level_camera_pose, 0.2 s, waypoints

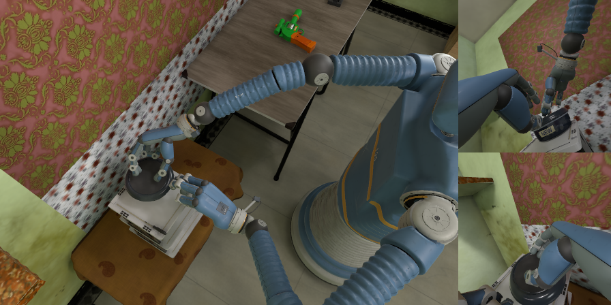R -299 1143 548, -29 70 -66, -95 -14 27, 55, tips 30 35 198, 42 116 200, 12 116 199, -18 65 107. L -167 1136 481, -83 39 39, 37 92 -15, 34, tips 26 -45 198, 42 -105 200, 12 -105 200, -18 -64 106. Camera 1587, 1 87 49, 100 -1 0
R425786387471570434405486527055t500500500i500500500m500500500r500500500 L458784370417539539537592485034t500500500i500500500m500500500r500500500

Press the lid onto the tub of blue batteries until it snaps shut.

R426789387471570435405486527057t493498501i500500501m498500501 L458784370417540539537592485034r500500499
